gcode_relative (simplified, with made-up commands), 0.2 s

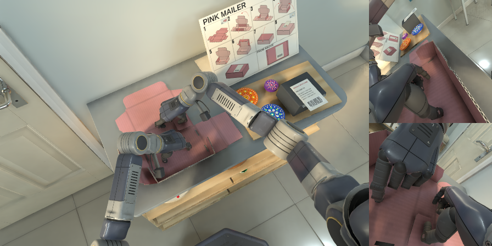R 616 -41 10, 2 9 -100, 18 98 10, 29, tips 16 17 107, 16 77 107, 6 44 74, -10 40 66, -22 39 59. L 502 -7 16, 1 -1 -100, -1 100 -1, 53, tips 15 0 124, 15 -92 125, 6 -44 66, -10 -41 59, -22 -41 54. Base. Camera 166 83 915, 43 -17 -89, -46 -88 -6

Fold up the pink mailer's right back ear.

T1 G91 G1 X0.2 Y-6.6 Z10.6 A0.0 B0.0 C0.0 S21.5
T1 M100 (thumb) 1.0 4.2 0.1
T1 M100 (index) 1.0 -3.5 0.0
T2 G91 G1 X0.0 Y0.0 Z0.0 A0.0 B0.0 C0.0 S38.0
T2 M100 (middle) 0.0 -0.1 1.7
T2 M100 (ring) 0.0 0.1 1.1
T2 M100 (little) -0.3 0.2 1.5
